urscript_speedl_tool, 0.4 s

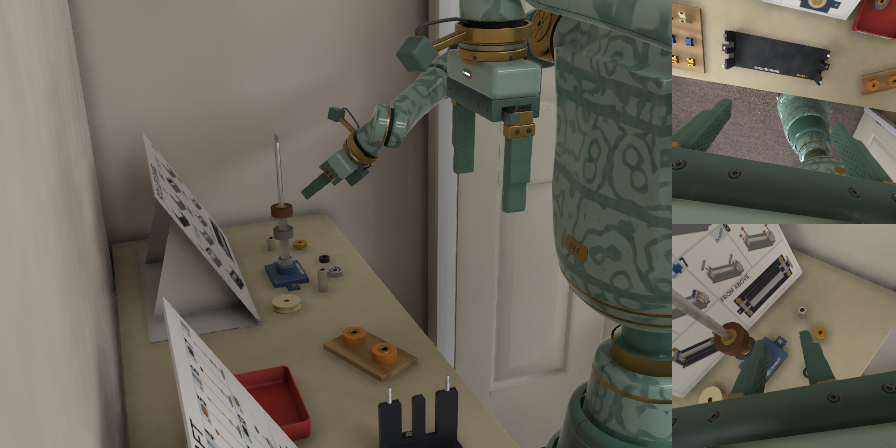R -66 505 1447, -69 65 31, 41 0 91, 35. L 139 252 731, -1 100 0, -24 -1 97, 110. Base. Camera 671, -2 37 93, 100 4 0

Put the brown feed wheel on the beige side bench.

speedl(in_tool([-0.035, -0.166, 0.007, -0.29, 0.00, 0.24]), a=5) # right
rq_move(123) # right
speedl(in_tool([0.000, 0.000, 0.000, 0.00, 0.00, 0.00]), a=5) # left
rq_move(0) # left
set_base([0.000, 0.000, 0.000])
